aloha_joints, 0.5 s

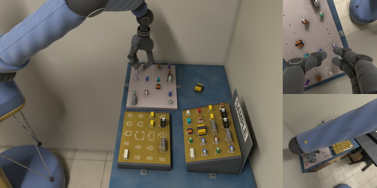R joints -23 133 14 113 -58 33 33, 638 -497 92, -5 5 -100, -23 97 6, 13, tips 0 -18 177, 15 17 178, -15 16 178. Torso joints 548. Base. Camera -195 -1270 928, 55 50 -67, 68 -73 0
[-0.407, 2.329, 0.245, 1.973, -1.020, 0.581, 0.570, 0.08, 0.000, -0.018, 0.177, 0.015, 0.017, 0.178, -0.015, 0.016, 0.178, 0.548, 0.000, 0.000, 0.000]

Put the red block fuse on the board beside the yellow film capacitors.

[-0.635, 2.381, 0.494, 1.890, -1.041, 0.551, 0.675, 0.08, 0.000, -0.019, 0.176, 0.015, 0.018, 0.178, -0.015, 0.016, 0.178, 0.548, 0.000, 0.000, 0.000]
